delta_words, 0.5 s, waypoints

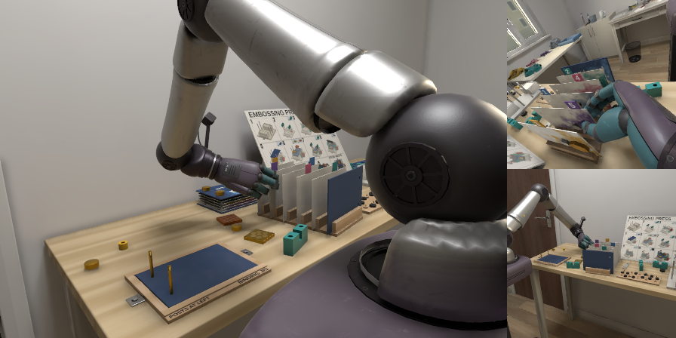R 32 197 768, 58 50 65, 75 -2 -66, 12, tips 15 33 125, 24 61 126, 6 60 126, -10 40 66, -21 39 59. Base. Camera 298, -1 21 98, 100 3 0

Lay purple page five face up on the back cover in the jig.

R right 1 away 1 tipaway 0 close 12t500506500i500494500m500494500r500500500l500500500 B500500500
